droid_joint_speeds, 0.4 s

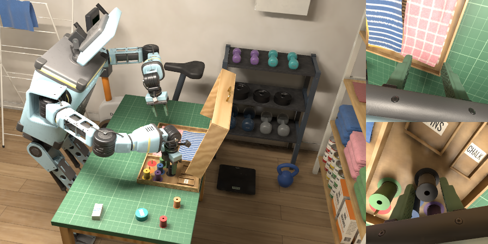R joints 105 30 -89 69 84 -83 -6, 614 -225 44, 1 1 -100, 71 -71 0, 43. L joints 117 26 -90 107 -102 89 -9, 501 72 155, 25 1 -97, -97 0 -25, 50. Torso joints 426. Base. Camera 849 -1573 1280, -11 81 -57, 98 17 4

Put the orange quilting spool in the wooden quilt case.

[0.16, 0.03, 0.01, 0.06, 0.10, -0.14, 0.02, 0.58, -0.01, 0.00, 0.00, 0.00, 0.00, -0.01, 0.00, 0.54, 0.002, 0.000, 0.000, 0.000]
